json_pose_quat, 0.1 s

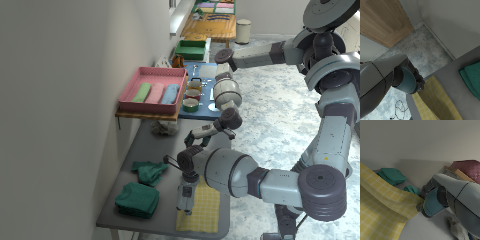R 581 90 906, 32 5 -95, 93 18 33, 0, tips 21 51 151, 30 69 153, 6 70 153. L 572 444 916, 1 -49 -87, 1 -87 49, 0, tips 20 -51 154, 30 -63 155, 5 -62 154. Base. Camera 456 1285 1892, 13 -82 -56, -99 -15 -1
{"right": {"position": [0.581, 0.090, 0.906], "rotation": [0.111, 0.630, 0.759, 0.122], "gripper": 0.000, "thumb": [0.021, 0.051, 0.151], "index": [0.030, 0.069, 0.153], "middle": [0.006, 0.070, 0.153]}, "left": {"position": [0.572, 0.444, 0.916], "rotation": [0.256, 0.967, 0.004, 0.002], "gripper": 0.000, "thumb": [0.020, -0.051, 0.154], "index": [0.030, -0.063, 0.155], "middle": [0.005, -0.062, 0.154]}, "base": [0.000, 0.000, 0.000]}

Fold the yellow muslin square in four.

{"right": {"position": [0.564, 0.091, 0.898], "rotation": [0.108, 0.630, 0.760, 0.119], "thumb": [0.022, 0.054, 0.150], "index": [0.030, 0.067, 0.152]}, "left": {"position": [0.554, 0.443, 0.908], "rotation": [0.257, 0.966, 0.004, 0.001], "thumb": [0.022, -0.064, 0.149], "index": [0.029, -0.053, 0.152], "middle": [0.006, -0.060, 0.153]}}
